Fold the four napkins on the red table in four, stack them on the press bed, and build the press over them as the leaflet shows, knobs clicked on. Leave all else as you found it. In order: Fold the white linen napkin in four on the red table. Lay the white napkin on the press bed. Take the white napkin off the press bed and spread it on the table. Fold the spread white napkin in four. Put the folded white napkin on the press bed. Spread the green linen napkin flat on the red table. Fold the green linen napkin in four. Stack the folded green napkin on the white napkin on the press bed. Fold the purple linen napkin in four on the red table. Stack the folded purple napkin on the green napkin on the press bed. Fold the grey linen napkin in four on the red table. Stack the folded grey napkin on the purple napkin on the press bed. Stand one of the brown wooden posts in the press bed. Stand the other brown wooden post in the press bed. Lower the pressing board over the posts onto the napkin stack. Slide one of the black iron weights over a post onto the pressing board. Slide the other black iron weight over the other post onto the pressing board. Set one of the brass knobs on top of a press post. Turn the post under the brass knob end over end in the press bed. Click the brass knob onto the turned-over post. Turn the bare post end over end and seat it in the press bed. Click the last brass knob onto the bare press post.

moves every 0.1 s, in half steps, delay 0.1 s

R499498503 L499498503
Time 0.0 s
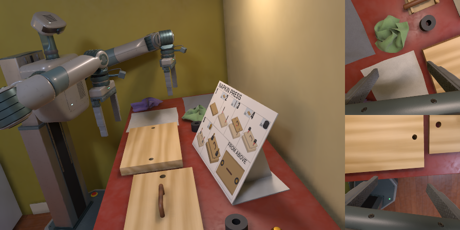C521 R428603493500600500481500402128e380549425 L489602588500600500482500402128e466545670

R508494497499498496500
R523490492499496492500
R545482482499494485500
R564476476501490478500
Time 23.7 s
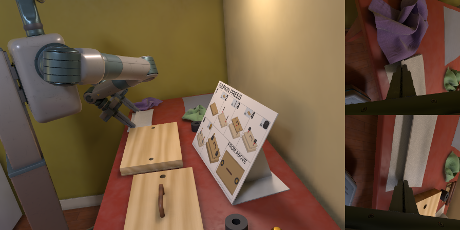C521 R432641578564577503577436503002e463560548 L430641638564577502577436503002e314551658

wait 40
R492500496 L493498498501500502500
R486500496501500502500 L489500498501500504500
R482500496499500504500e496510499 L482500498
R482498496500500506500e499508498 L480500498501500504500
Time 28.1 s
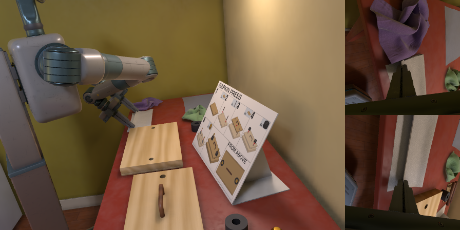C521 R430641578563577503577437503002e462561548 L428641638563578502578437503002e313551658

R486498496e499508498 L484498497501500504500
L493498498
hold
hold
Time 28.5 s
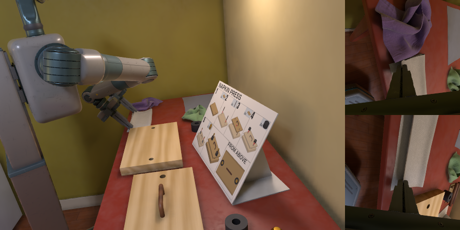C521 R428641578562579503579438503002e462562548 L426641638562579502579438503002e312550658

hold
R501496496500502500510 L499496496500500500510
R501492496500502500518 L499492496500500500518
R501490497 L498488494
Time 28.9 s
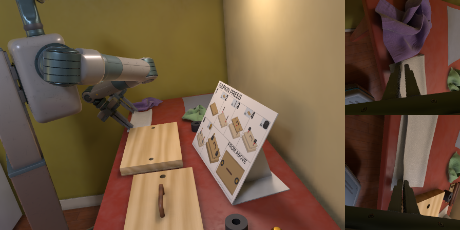C521 R428641578562579502579438503020e462562548 L426641638562579502579438503020e312550658

R499490498 L499490496
hold
hold
hold
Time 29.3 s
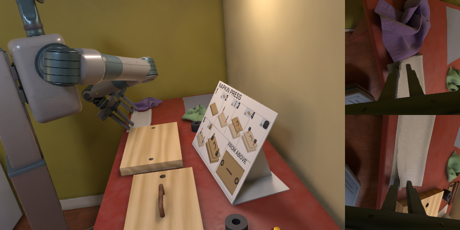C521 R428640578562579502579438503020e462561548 L426640638562579502579438503020e312549658

hold
hold
R484490497501500508505 L484490495499498504505
R470482498499500515511 L466482495501498510512
R461470497500502525500e518478496 L458470495501498516500
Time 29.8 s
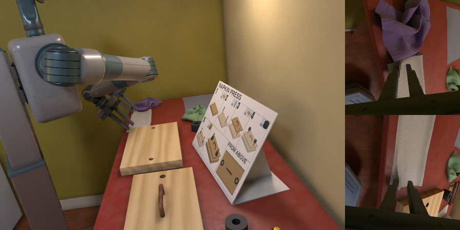C521 R427639578559581502581441503031e463561548 L424639638560580503580440504020e310548658

R463462496502504531503e530460494 L460462495501500521519
R477454495505512532500e545456484 L473452495500500523500
R490450497507518532503e552450480 L486446496498500524525
R503448497509524531500 L494442496498500526500
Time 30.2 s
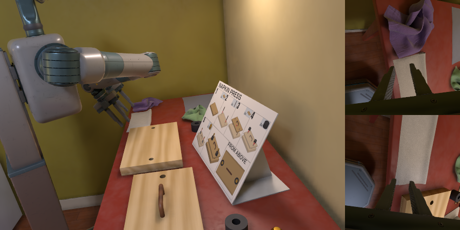C521 R422632578544590501590456497037e469554546 L419632638550587503587450504045e309544658

R510450499510526528503 L499442496498502526505
R512460498510528528500 L501446496498502526500
R512470498508530525500 L502452495500502523500
R514484497509532520500e541492467 L503458497500502519500
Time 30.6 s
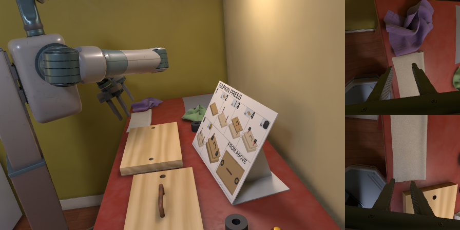C521 R424625578529596501594472481040e479551539 L419623637537593502593463504050e315542660

R514492497506536513500e529480479 L505464496501504515500
R514496497507538508500e524482483 L506466498500504513500
R514498497504540507503e516496486 L508468497501506510503
R512500498504540507500 L509468497501506510500
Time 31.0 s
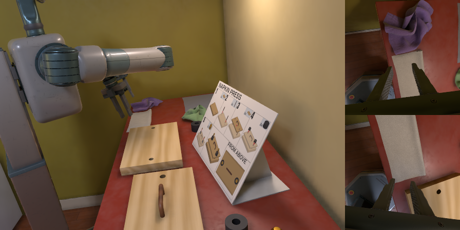C521 R426624578523597499589479460043e483549536 L420618637529596501596471501052e320541662

R515500499504540507500 L511468496501506510500e535486509
R515500499506540506500 L512468498501504510500
R515500499506540506500 L514470497501504510500
R515500499506538506500 L513472495500504513500
